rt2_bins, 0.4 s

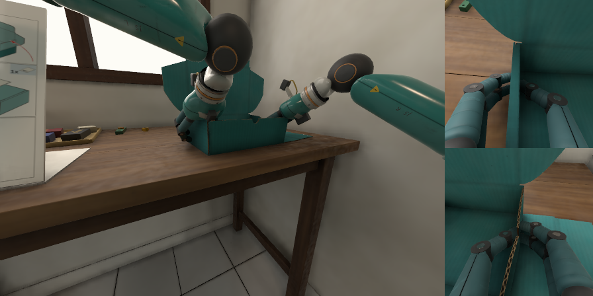R 594 -308 36, 78 29 -55, 37 -93 2, 0, tips 0 -7 145, 12 8 146, -12 5 145. L 578 -80 30, 74 12 -66, 18 -98 2, 5, tips 0 6 143, 12 -17 146, -12 -17 146. Base. Head -18 16. Camera 175 -28 102, 91 -30 -27, -31 -95 0

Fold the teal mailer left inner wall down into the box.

0 128 128 128 128 128 128 255 128 128 128 128 128 128 128 128 128 128 128 128 128 128 128 255 128 128 128 128 128 128 128 128 128 128 128 128 128 128
